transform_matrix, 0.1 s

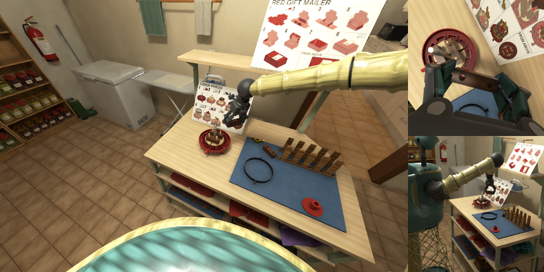R 799 85 205, 21 15 -97, 62 -79 1, 87. Base. Camera 128 28 711, 68 25 -69, 34 -94 0
matrix: 0.761 0.615 0.206 0.799 0.598 -0.788 0.147 0.085 0.252 0.011 -0.968 0.205; gripper: 0.087
base: 0.000 0.000 0.000

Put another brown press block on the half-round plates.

matrix: 0.659 0.731 0.176 0.793 0.707 -0.682 0.185 0.112 0.256 0.003 -0.967 0.220; gripper: 0.078
